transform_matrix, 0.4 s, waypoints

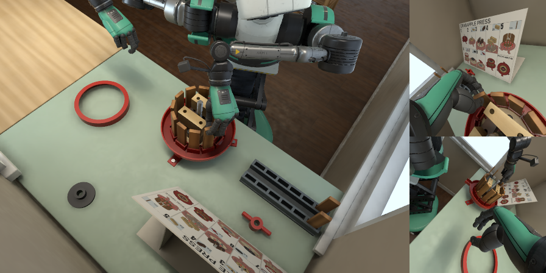R 271 -430 192, 0 0 -100, 51 86 0, 21, tips 15 28 124, 23 64 125, 6 65 126, -10 40 66, -22 39 60. L 543 -102 192, 13 -17 -98, -86 -51 -3, 7, tips 14 -35 124, 24 -57 125, 6 -57 125, -10 -43 56, -22 -42 51. Base. Camera 975 -90 895, -50 -3 -87, -16 99 6
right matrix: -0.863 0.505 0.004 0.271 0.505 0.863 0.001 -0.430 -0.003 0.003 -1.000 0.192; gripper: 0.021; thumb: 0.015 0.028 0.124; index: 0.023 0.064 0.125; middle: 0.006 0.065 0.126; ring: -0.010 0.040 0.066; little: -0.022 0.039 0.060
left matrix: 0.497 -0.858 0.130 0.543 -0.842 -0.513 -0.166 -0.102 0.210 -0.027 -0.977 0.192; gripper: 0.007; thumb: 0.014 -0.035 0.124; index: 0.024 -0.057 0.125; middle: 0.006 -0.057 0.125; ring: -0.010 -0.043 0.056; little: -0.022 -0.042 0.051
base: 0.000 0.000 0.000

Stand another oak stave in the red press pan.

right thumb: 0.015 0.029 0.124; index: 0.024 0.065 0.126; little: -0.021 0.039 0.060
left matrix: 0.497 -0.858 0.130 0.543 -0.842 -0.513 -0.166 -0.102 0.209 -0.026 -0.978 0.179; gripper: 0.000; thumb: 0.015 -0.042 0.122; index: 0.023 -0.053 0.124; middle: 0.006 -0.053 0.123
